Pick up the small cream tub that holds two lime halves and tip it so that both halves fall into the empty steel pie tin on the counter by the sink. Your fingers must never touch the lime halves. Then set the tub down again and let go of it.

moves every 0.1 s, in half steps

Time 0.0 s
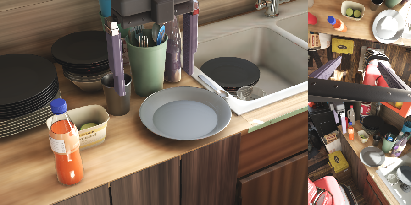C534 R492613429499600500589501547128

R500498500500500500479
R496500509501494503500
R489504522502486505500
R481508538503478508500
R475514552504472510500
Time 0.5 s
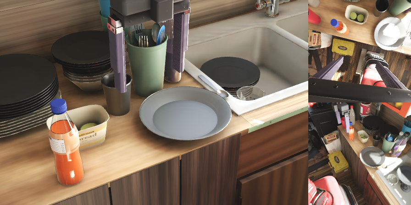C534 R489615435495600501582504557110

R469516561504466512500
R467516560504464512500
R467518560506466513500
R468518558505466515500
R469522556505466515500
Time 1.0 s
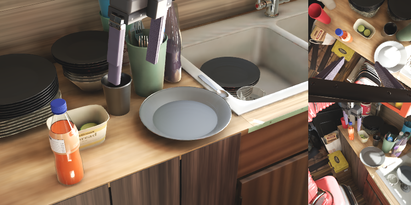C534 R480620452482598500558510581107

R467522556506466513500
R467524556506466513500
R466526553506466513500
R467526551505464515500
R465528549505464515500
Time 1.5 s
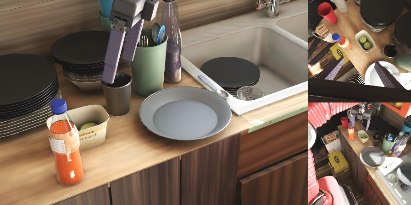C534 R472628467471596497527511596107

R466532547506466513500
R465536544506466513500
R466538542505466515500
R465542538505466515500
R465546529505466515500
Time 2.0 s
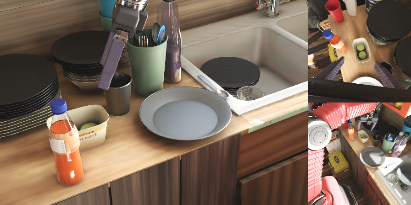C534 R462639478461592489493508599107

R466550525506466513500
R467552517506466513500
R468556509505466515500
R473550502506470513500
R480540496503476510500
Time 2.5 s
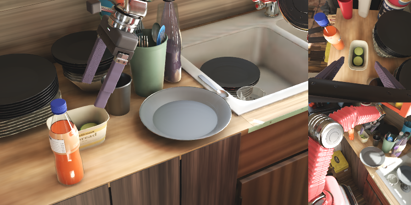C534 R454653482456588482465502593107

R489522496501484507500
R496508499
hold
hold
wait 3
R501496498
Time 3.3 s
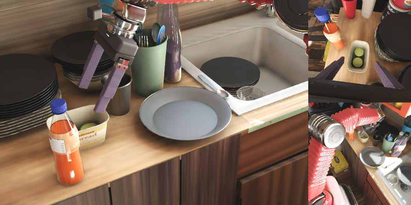C534 R453656481454587479458500591107

R501494498
hold
hold
R501500498
R494514493
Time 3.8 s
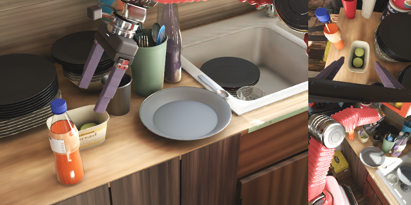C534 R453656481454587479458500591107

R487530488
R484544485
R480550486
R477552487
R477550487500498500500
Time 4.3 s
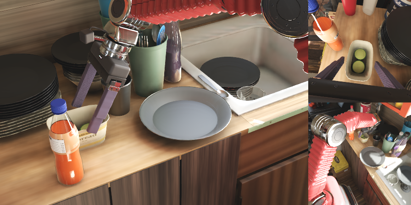C534 R447669477455587479458500591107

R480542490
R486532492
R490524494
R493516495
R496506499
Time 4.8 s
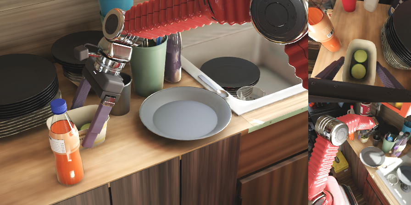C534 R444677475455587479457500590107

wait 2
R501498498500500500460
R501498498500500500460
R500498500500500500460
hold
R500496500500500500460
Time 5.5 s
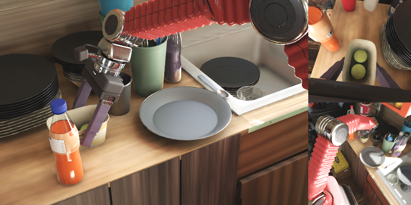C534 R444677475455587479457500590091

R501496498500500500460
R501498498500500500490
R500498500500500500490
R500498500500500500490
R500498500502500501490
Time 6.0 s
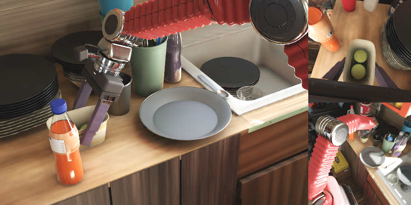C534 R444677475455587479457500590085

R501498498502500501490
hold
hold
hold
R500482500
R500462500
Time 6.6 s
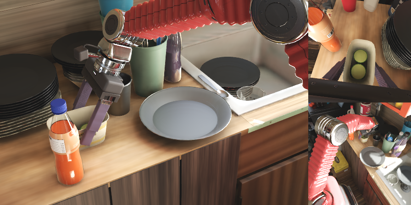C534 R444677475455587479457500590085

R500434500
R500420500
R500428500
R502448501
R500470500
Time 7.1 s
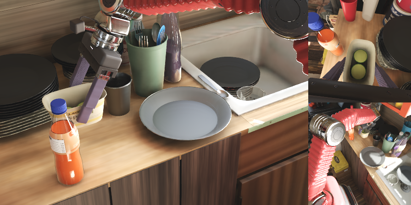C534 R444661475455587479457499590085

hold
hold
hold
R526492504506500491500
R555486509511500483500
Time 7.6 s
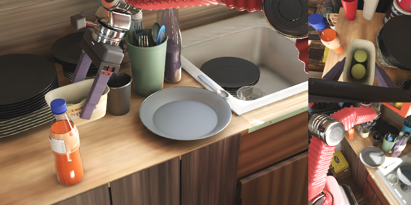C534 R448658476458589481457499590085

R584478512515498478500
R602476513517498473500
R610474516518498471500
R610476520518496471500
R612480528517496473500
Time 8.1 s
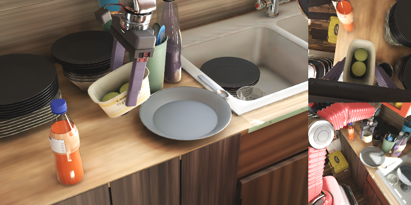C534 R472653480478597494455495589085

R611482534517498473500
R608486541518498471500
R606490547519498469500
R601494554521496470500
R599496559521496470500
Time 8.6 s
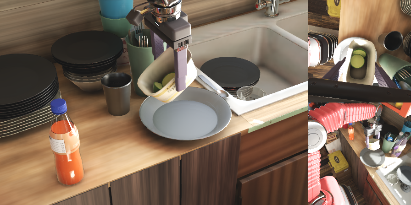C534 R503650493506599513450492586085

R592500561522498468500
R585506558522498468500
R576508546522496468500
R568508534522496468500
R553508523522496468500
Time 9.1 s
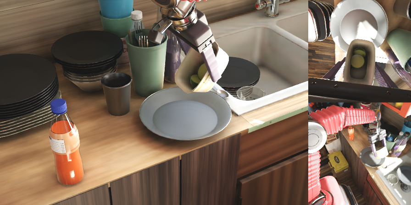C534 R524653506533589531445491583085

R536512517522498468500
R520512510522498468500
R507510505521496470500
R501506498520496471500
R499500497519496473500
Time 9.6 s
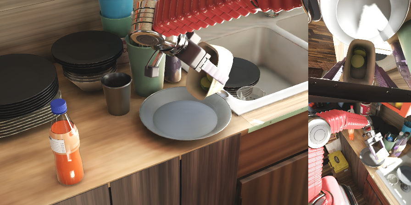C534 R528656507554569548440491580085

R497494497517498474500
R495488496517498474500
R493486495519498473500
R491484494519498473500
R491486494517498474500
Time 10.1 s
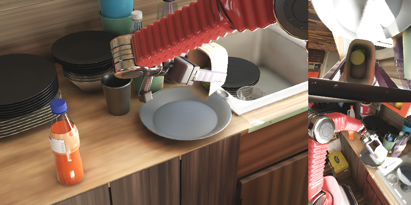C534 R526653506567545559437493577085

R491486494517496474500
R492484493520496471500
R490480492520498471500
R492480493517498474500
R493482495514498482500
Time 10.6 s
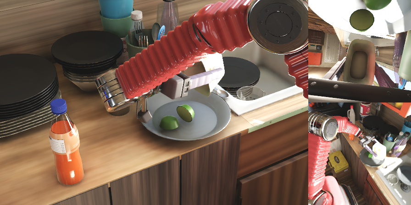C534 R524649504573520565434497575085

R497488497508498490500
hold
R501498498501500498500
R500498500
hold
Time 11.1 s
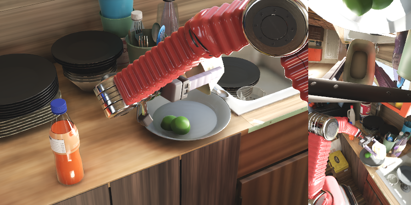C534 R524648504573513567433497574085

hold
hold
hold
hold
hold
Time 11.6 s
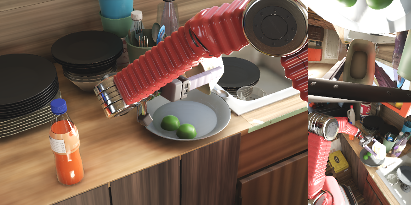C534 R524648504573514567433497574085

R501498498494502509500
R501500498489502517500
R501498498484502524500
R499496497480502529500
R493494495479504530500
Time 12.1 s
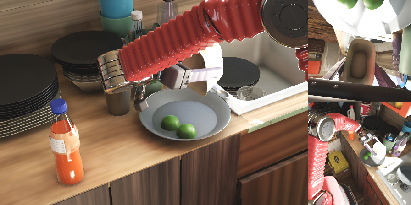C534 R524648504570536562436494576085

R486496492479504530500
R475500486478502532500
R467504480478502532500
R457504474479504530500
R447502470479504530500
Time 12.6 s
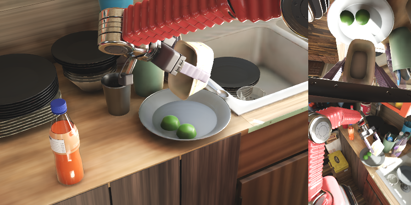C534 R514649499557566550440492580085

R439500465479502530500
R432496464478502532500
R425494461478504532500
R421496462478504532500
R415500464479502530500
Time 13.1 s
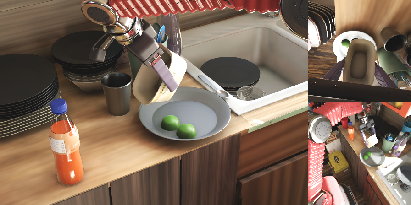C534 R494649489535587533445490583085

R412500467479502530500
R409504470478504532500
R407508474478504532500
R408510478478502532500
R409512481478502532500
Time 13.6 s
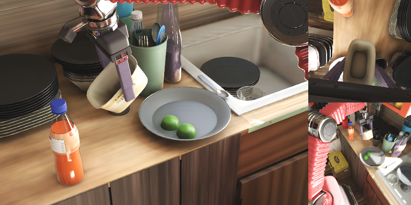C534 R471650482512598516450492586085

R414514483478504532500
R421514483478504532500
R428516486478502532500
R438520488478502532500
R451528489478504532500
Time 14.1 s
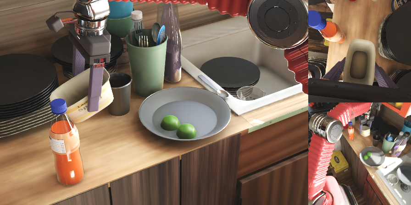C534 R449655477480598495454496589085

R461536489478504532500
R475548488478502532500
R488558491479502530500
R495562496485504522500
R498562499490502513500
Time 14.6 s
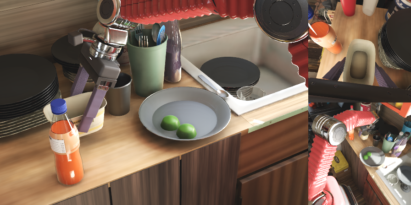C534 R443669476456588480458500591085

R501550498
R503534499499500502500
R503520499
R503514499
R503506499
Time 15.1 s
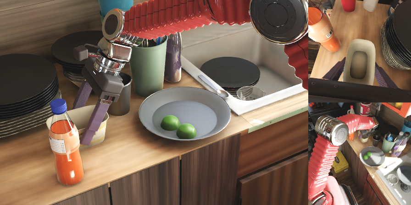C534 R444677476455587479458500591085

R501502498
hold
R500500500
R500500500500500500522
hold
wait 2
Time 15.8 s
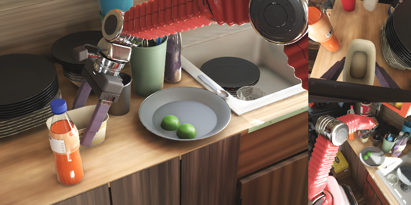C534 R444678476455587479458500591095

hold
hold
R503494499
R511478504
R522456509
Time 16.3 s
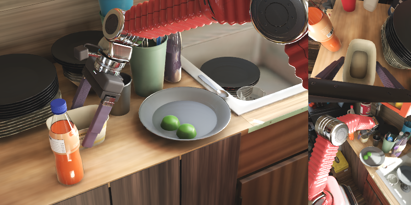C534 R445676476455587479458500591107

R533428515
R538406517
R540396518
R537400515
R530414512
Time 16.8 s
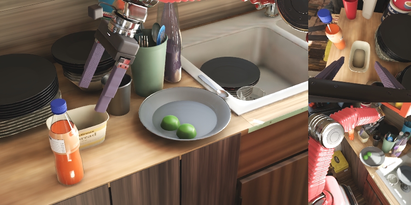C534 R454652481455587479458499591107

R520432508
R509460504
hold
hold
hold
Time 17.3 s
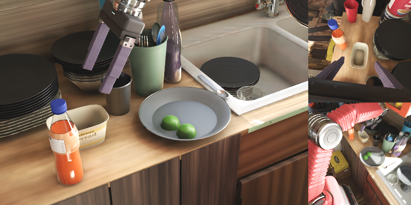C534 R457643482455587479458500591107

hold
hold
hold
hold
hold
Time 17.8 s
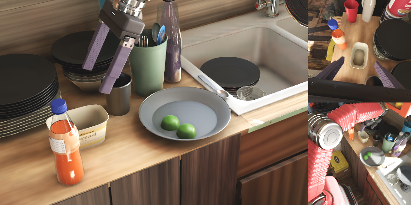C534 R457643482455587479457500591107

hold
hold
hold
hold
hold
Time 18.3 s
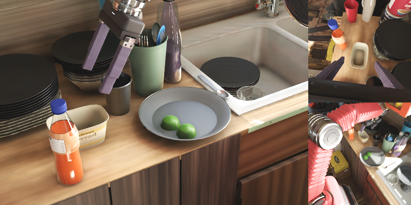C534 R457643482455587479457500591107

done
